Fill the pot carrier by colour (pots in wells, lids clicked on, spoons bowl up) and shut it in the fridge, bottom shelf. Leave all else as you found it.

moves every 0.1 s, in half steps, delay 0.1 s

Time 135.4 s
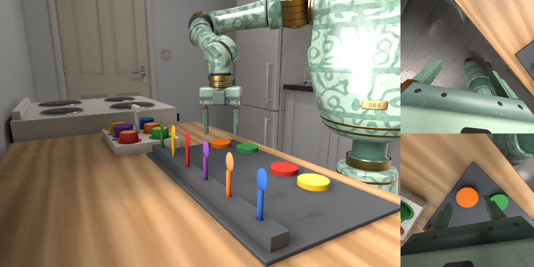C513 R514549443500600500598500482072e502468510 L630515330500600500416500554110e700473348

R502522500
R502530500
R500530500
R500524502
R500516502
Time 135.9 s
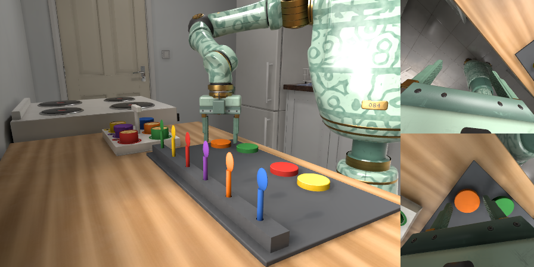C513 R514556443500600500598500482072e502470508 L630515330500600500416500554110e700473348

R500508500
hold
hold
R500498502500500500460
R500498502500500500460
R502500500500498500460
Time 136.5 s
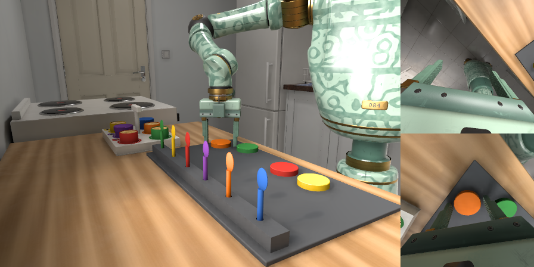C513 R514557443500600500598500482067e502471508 L630515330500600500416500554110e700473348

R502500500500498500490
R500500500500500500490
R500500500500500500490
hold
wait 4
R500486500
